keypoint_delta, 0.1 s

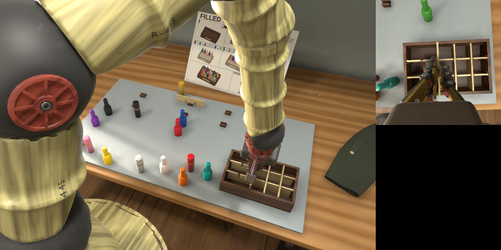R 198 725 525, 13 93 35, 93 0 -36, 3. Base. Camera 820, -1 72 69, 100 1 0

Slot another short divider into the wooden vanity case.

R500517501504500498496500502 B500500500
